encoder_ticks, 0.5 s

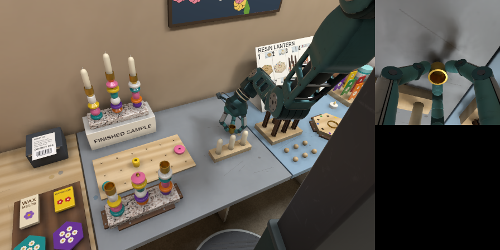R joints 2 16 63 38 -90 73, 446 51 30, 0 -1 -100, 19 -98 1, 29, tips 0 -22 153, 20 11 153, -21 12 153. Torso joints 827. Base. Camera -283 315 730, 73 -7 -68, -7 -100 3
2076,2234,2764,2484,1021,2877,29,0,-22,153,20,11,153,-21,12,153,827,0,0,2048

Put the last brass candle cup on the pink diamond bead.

2071,2213,2850,2485,971,2918,13,0,-20,153,18,10,153,-16,9,152,827,0,0,2048
